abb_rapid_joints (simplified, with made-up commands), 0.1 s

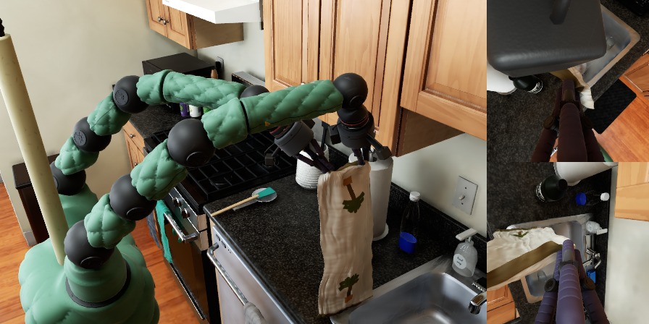R joints 11 36 -7 51 -1 74 -135, 699 -369 477, 42 21 -88, 76 45 47, 6. L joints -50 53 0 56 -27 44 42, 597 -360 473, 55 -43 -72, -37 -89 26, 3. Torso joints 371. Camera -8 -1103 1027, 39 78 -49, 88 -48 -5
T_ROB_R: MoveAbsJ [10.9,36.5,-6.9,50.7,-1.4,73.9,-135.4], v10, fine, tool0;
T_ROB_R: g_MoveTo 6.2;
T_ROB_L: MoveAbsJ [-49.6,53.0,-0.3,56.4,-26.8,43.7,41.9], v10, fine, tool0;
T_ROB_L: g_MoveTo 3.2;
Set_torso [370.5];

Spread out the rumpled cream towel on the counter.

T_ROB_R: MoveAbsJ [7.8,34.3,-4.5,56.0,-3.6,69.9,-131.8], v300, fine, tool0;
T_ROB_R: g_MoveTo 7.4;
T_ROB_L: MoveAbsJ [-47.1,46.7,2.4,64.6,-26.5,39.5,40.7], v400, fine, tool0;
T_ROB_L: g_MoveTo 0.3;
